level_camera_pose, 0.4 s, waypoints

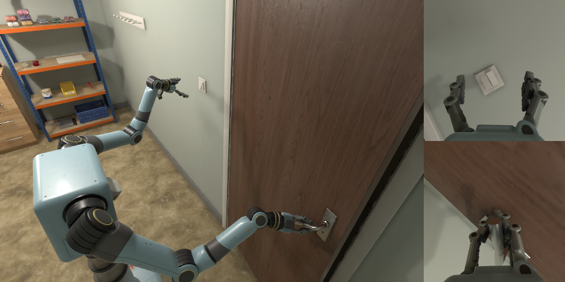R 379 797 539, 96 28 0, 20 -69 70, 0. L -187 556 1364, 59 43 69, -47 -50 72, 104. Camera 1747, -1 58 82, 100 2 0
R595699385596528500520431570000 L453639591559543569453450572104

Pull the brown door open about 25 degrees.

R578698381593537498534418546000 L454639590559543569453449572104
